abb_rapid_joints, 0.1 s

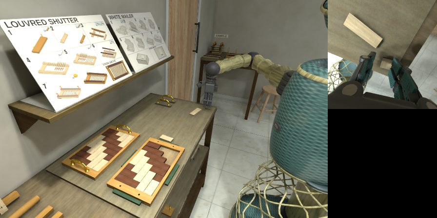R joints 100 86 83 138 92 91 62, 474 -387 62, 2 0 -100, -19 -98 0, 45. Torso joints 521. Camera 617 797 634, 11 -87 -47, -99 -13 0
MoveAbsJ [99.9,86.1,83.3,137.5,91.7,91.0,62.1], vmax, fine, tool0;
g_MoveTo 45.1;
Set_torso [521.3];

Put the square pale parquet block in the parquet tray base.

MoveAbsJ [99.6,88.0,82.7,137.6,91.4,91.1,60.5], vmax, fine, tool0;
